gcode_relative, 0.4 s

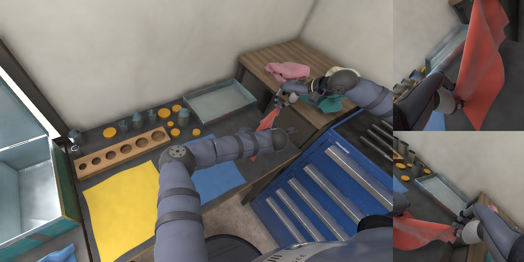R 552 -316 157, 8 2 -100, 95 31 8, 0, tips 17 41 123, 24 55 125, 6 53 124, -10 43 56, -21 42 51. L 488 -162 17, 0 0 -100, -100 -7 0, 0, tips 15 -34 125, 23 -48 125, 7 -50 126, -9 -40 58, -21 -39 53. Base. Camera 170 213 665, 55 -26 -80, -33 -94 8

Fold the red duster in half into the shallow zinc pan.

T2 G91 G1 X-2.2 Y-0.7 Z-0.2
T2 M100 (ring) -0.7 -2.5 -1.5
T2 M100 (little) -1.1 -2.5 -1.4
